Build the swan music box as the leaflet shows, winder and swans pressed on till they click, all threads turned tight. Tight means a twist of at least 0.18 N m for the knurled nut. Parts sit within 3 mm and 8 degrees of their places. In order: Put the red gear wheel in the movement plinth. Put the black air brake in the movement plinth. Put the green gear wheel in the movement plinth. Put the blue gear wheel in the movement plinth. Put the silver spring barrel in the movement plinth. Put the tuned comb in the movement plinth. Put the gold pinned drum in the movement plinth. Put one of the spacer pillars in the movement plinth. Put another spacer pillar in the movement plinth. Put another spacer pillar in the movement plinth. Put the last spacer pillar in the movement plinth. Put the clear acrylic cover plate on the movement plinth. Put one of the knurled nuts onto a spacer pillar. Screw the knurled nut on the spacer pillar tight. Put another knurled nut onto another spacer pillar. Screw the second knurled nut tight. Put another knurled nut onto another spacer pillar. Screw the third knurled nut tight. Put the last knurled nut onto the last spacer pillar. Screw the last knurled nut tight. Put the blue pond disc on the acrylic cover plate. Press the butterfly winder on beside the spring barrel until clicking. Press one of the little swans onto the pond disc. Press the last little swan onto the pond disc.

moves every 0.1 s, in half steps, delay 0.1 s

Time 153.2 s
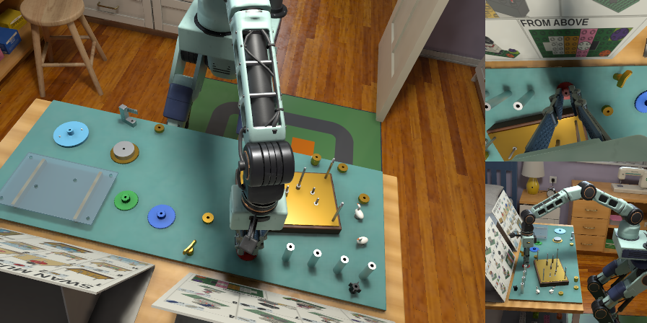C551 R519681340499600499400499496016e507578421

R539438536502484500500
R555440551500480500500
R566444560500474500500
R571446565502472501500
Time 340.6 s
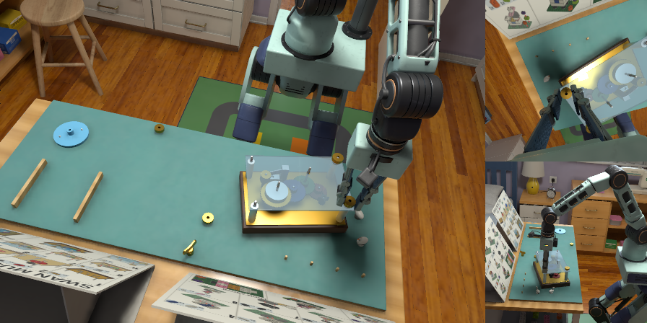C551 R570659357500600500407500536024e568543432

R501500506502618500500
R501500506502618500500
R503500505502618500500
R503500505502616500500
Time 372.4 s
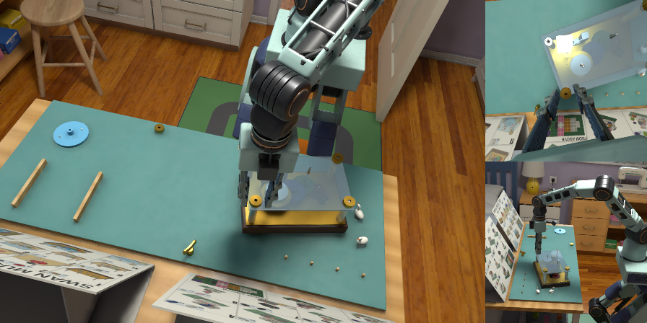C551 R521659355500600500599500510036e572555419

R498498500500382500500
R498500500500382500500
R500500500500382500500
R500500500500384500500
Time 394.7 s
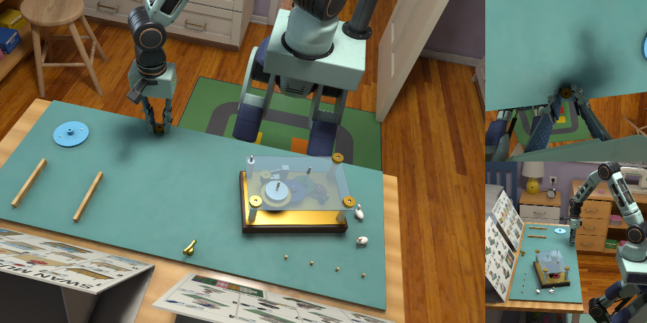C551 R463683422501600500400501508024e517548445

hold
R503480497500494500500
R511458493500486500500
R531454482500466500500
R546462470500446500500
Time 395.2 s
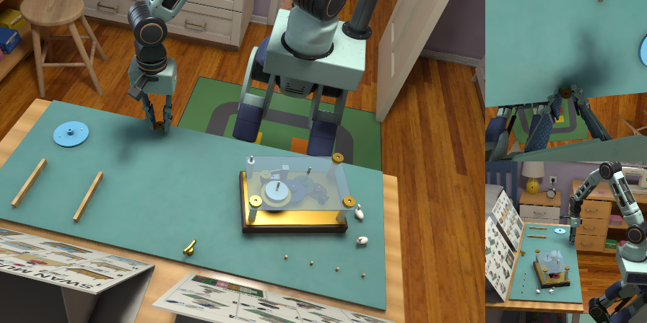C551 R463680422500600500400500505024e519545447

R557466464500436500500
R557470462500434500500
R557474462500434500500
R559472461500430500500
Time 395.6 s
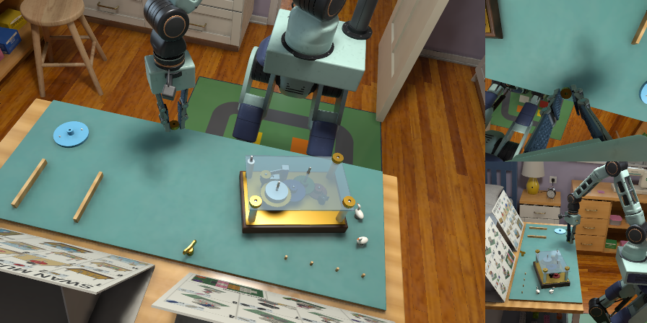C551 R475671414500600500409500460024e527540451

R559472463500432498500
R557474464500434498500
R557474462500432500500
R559474461500434500500
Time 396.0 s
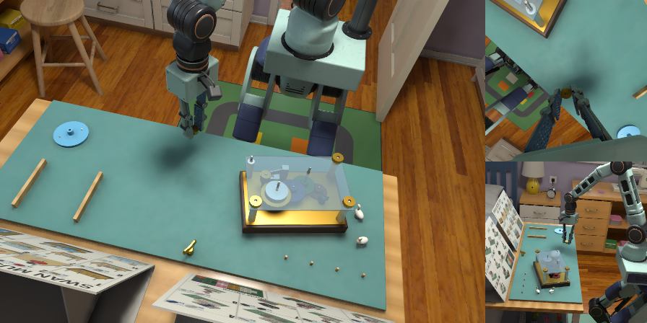C551 R486666407500600500436500423024e533537454

R559472461500432500500
R559472461500432498500
R557472464500432498500
R557474464500434500500
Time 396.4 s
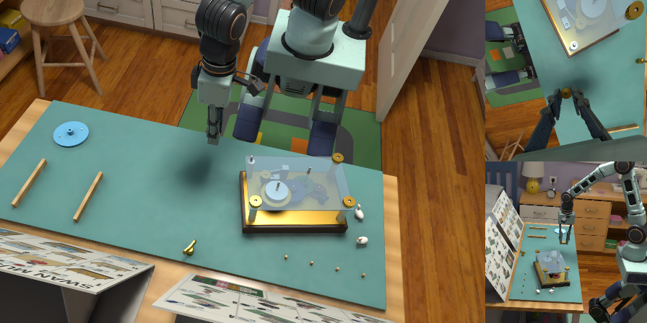C551 R500659397500600500489500401024e538535456

R559472461500434500500
R557472462500434500500
R552482467500438498500
R546490470500446498500
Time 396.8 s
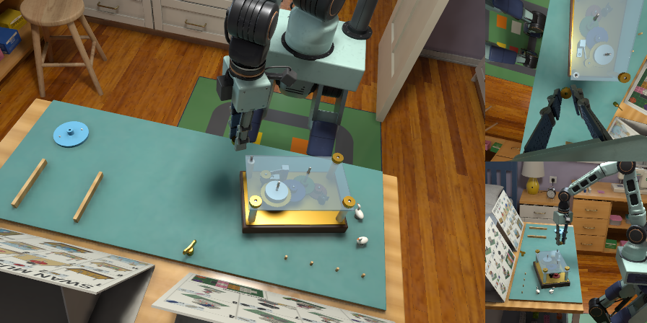C551 R513653389499600500539500408024e541534456

R532506478500464500500
R518516488500480500500
R505516497
R500508500
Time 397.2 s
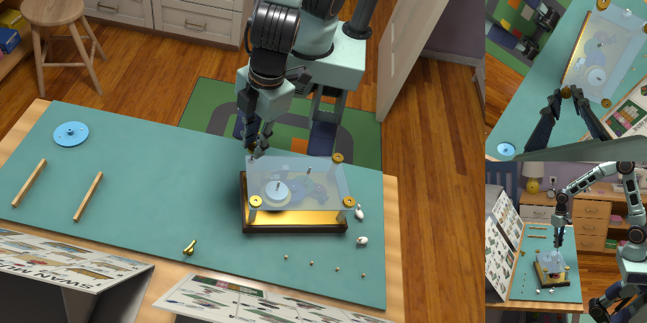C551 R520653384500600500565501424024e541534454

hold
hold
hold
R500500500
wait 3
R500504500
R498506500
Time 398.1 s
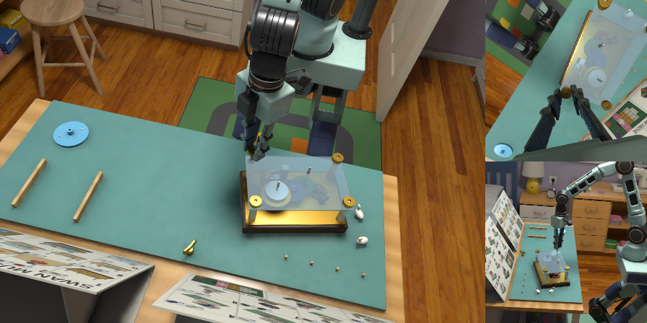C551 R520655384500600500565500424024e541535453

R498508500
R498508500
R498508500
R500508500
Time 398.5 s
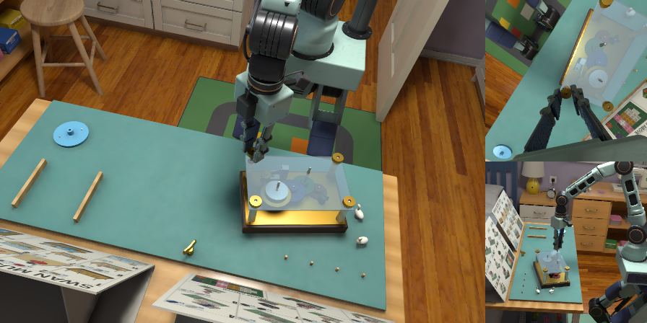C551 R520656384500600500565500424024e540535453

R500508500
R500510500
R500510500
R500508500500508498500
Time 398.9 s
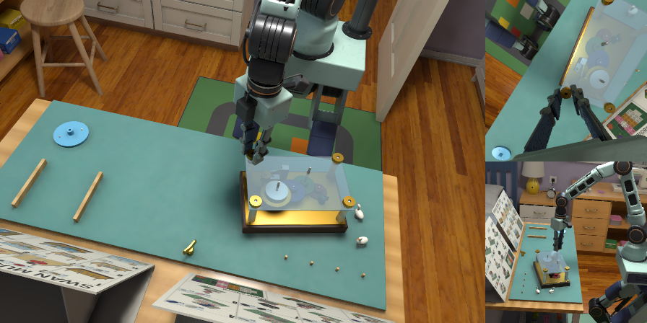C551 R520658384500600500565500424024e539535452

R500502500500548500500
R500502500500594500500
R498502500500616500500
R498502500500618500500
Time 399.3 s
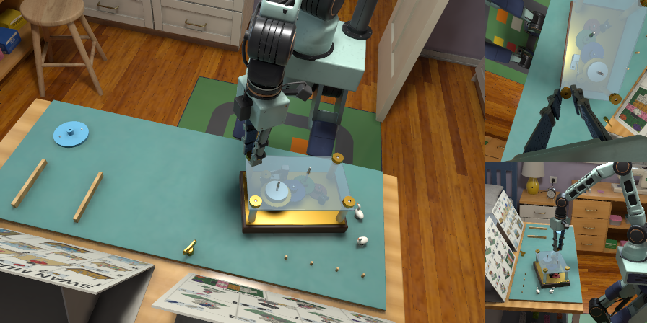C551 R520659384500600500534500406024e541535451

R498502500500616500500
R498502500500620500500
R498502500500618500500
R498502500500618500500
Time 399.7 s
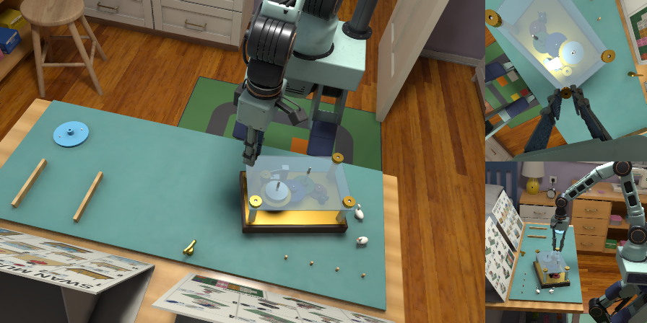C551 R520659384500600500448500415024e544535449

R499502502502618500500
R499502502502620500500
R499502502500618500500
R499502502500618500500
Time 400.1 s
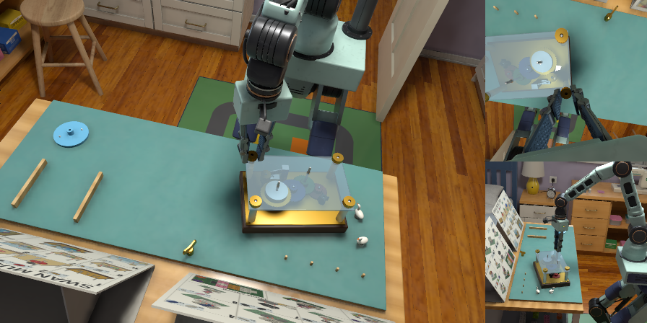C551 R520659384500600500401500487024e548535448

R499502502502620500500
R499502502502618500500e522504489
R499502504502618500500
R501502504500618500500
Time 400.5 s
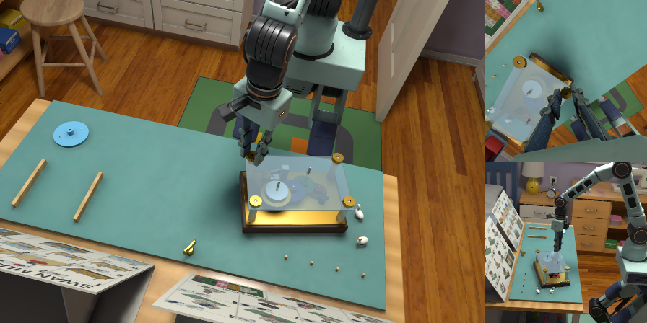C551 R520659384500600500427500569024e551536446

R501502504500618500500
R500502502502620500500
R500502502502616500500
R500502502502618500500
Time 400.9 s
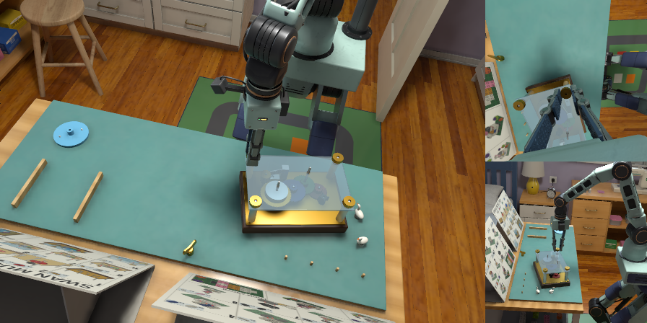C551 R520659384500600500509500600024e555536444

R502502501502618500500
R502502501502618500500
R502502501500618500500
R502502501500616500500
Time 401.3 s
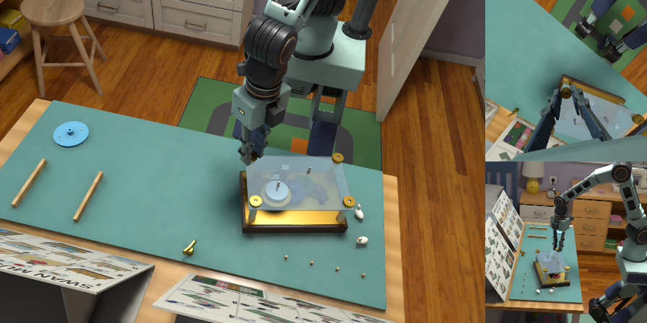C551 R520659384500600500583499556024e560537442

R502502500502618500500
R500502500502610500512
R500500500500568500500
R500496500500512500500
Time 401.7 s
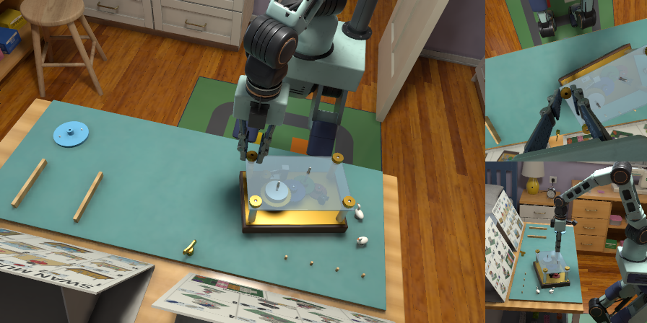C551 R520659384500600500596500473025e565539440

R500496500500450500500
R500500500500404500500
R500500500500388500500
R500498500500384500500
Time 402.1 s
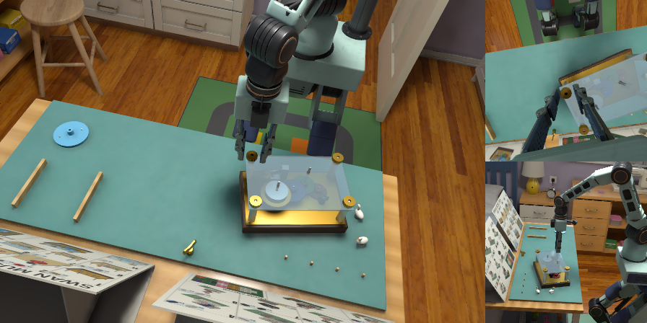C551 R520659384500600500600500501036e563538441

R500500500500384500500
R498500500500382500500
R498500500500382500500
R500500500500386500500
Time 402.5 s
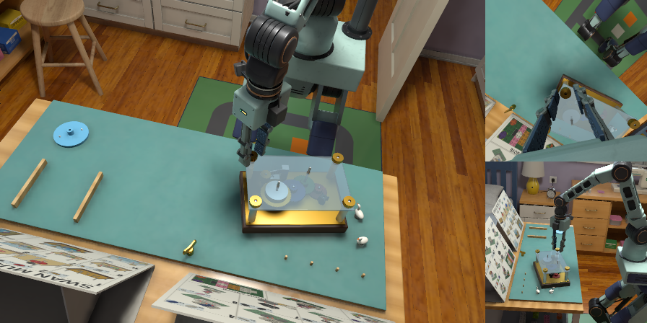C551 R520659384500600501563499578036e558537443

R500500500500386500500
R500498500500384498500
R498500500500382498500
R500500500500386500500
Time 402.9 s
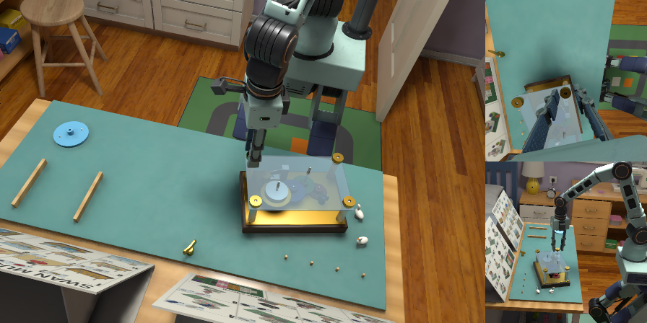C551 R520659384500600501480499598036e554536445

R500500500500386500500
R500500500500386500500
R498500499500384500500
R500500498500384500500
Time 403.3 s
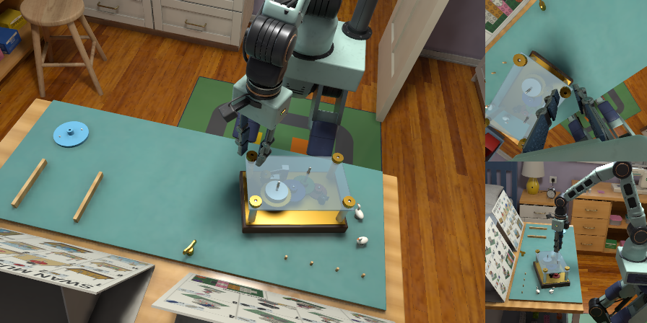C551 R520659384500600501412500548036e550535447

R500500498500384498500
R500500500500382498500
R500500500500382500500
R500500500500384500500
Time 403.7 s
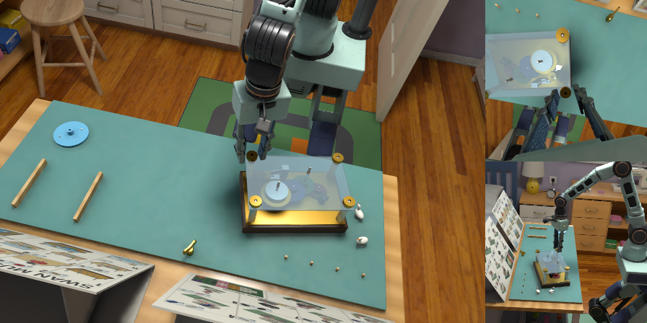C551 R519659384500600500407501463036e547535448

R502500500500384500500
R500500500500384500500
R500500500500386500500
R502500500500386500500
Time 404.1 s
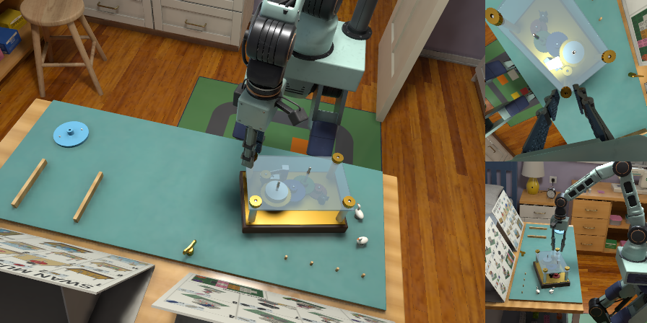C551 R520659384500600501470501405036e543536450

R502500500500384500500
R500500500500382498500
R500500500500382498500
R500500502500394500464e491500504
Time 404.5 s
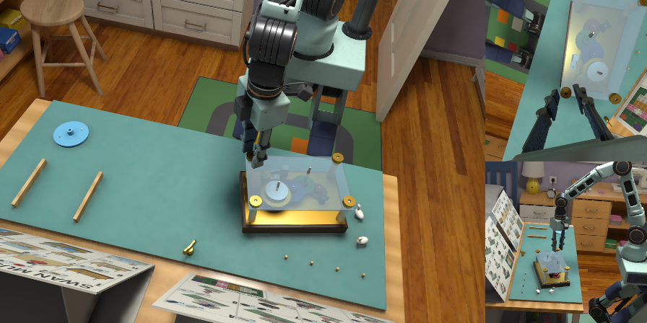C551 R520659384500600501554501416036e540536451

R500500502500438500500
R500500500500480500500
hold
hold
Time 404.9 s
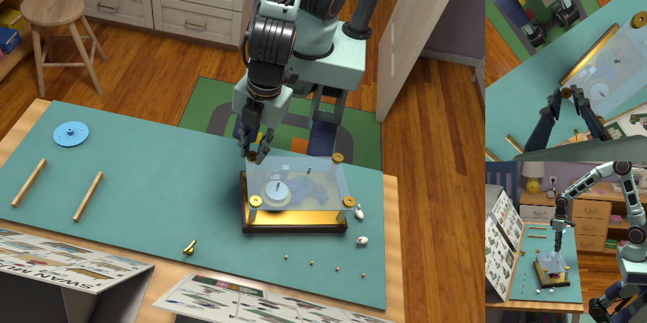C551 R520659384500600501588500452025e538536452

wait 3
R498502499
hold
hold
R498502499500550500500
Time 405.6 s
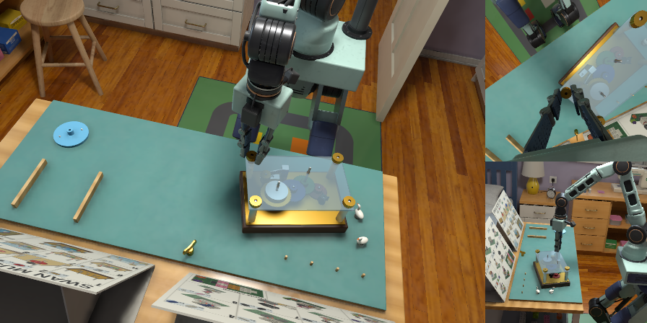C551 R520659384500600501587500451024e538536451

R498502499500600500500
R498502499500620500500
R498502499500618500500
R496502499500620502500
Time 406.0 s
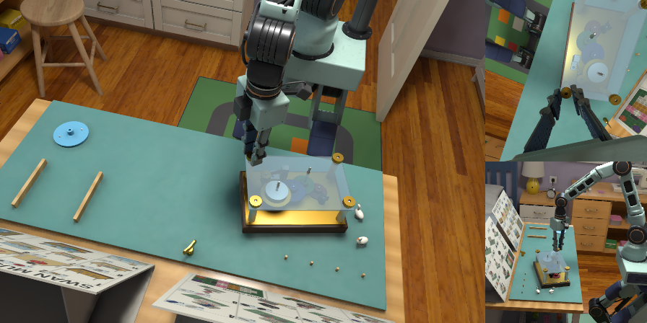C551 R520659384501600501536500407024e541536450

R496502499500622502500
R496502501500620502500
R496502501500620502500
R496502501500620502500
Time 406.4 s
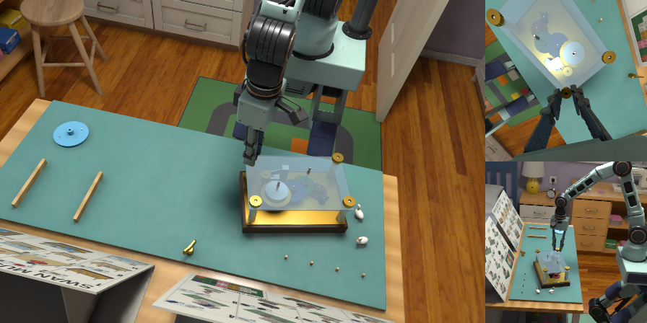C551 R520659384500600500450500414024e544535449

R494502501500618500500
R495502503502618500500
R497502503502622501500
R497502503502620501500
